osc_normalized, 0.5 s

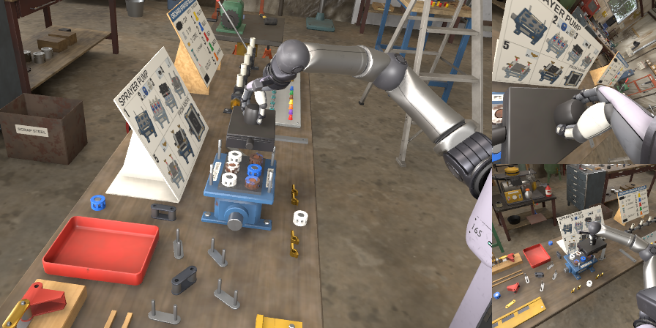R 537 -382 223, 0 0 -100, 36 -93 0, 39, tips 13 14 105, 20 66 105, 5 66 105, -8 36 47. Base. Camera 805 552 677, -23 -82 -52, -97 22 8

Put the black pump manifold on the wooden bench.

[-0.412, -0.304, 0.000, 0.003, -0.003, -0.031, 0.39, 0.000, 0.000, 0.000, 0.000, 0.000, 0.000, 0.000, 0.000, 0.000, 0.000, 0.000, 0.000, 0.000, 0.000, 0.000]
